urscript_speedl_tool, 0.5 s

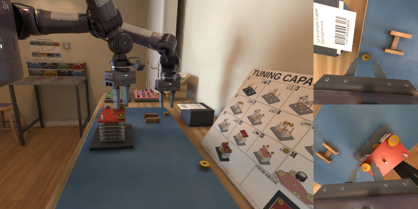R -120 183 593, 0 100 0, -53 0 -85, 32. L 57 237 787, 0 100 -1, -96 0 -29, 40. Base. Camera 1148, 1 29 96, 100 -4 0

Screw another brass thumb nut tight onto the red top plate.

speedl(in_tool([-0.001, 0.000, 0.001, 0.00, 0.00, -1.34]), a=5) # right
rq_move(254) # right
speedl(in_tool([-0.001, 0.000, 0.000, 0.00, 0.00, 0.00]), a=5) # left
rq_move(163) # left
set_base([0.000, 0.000, 0.000])
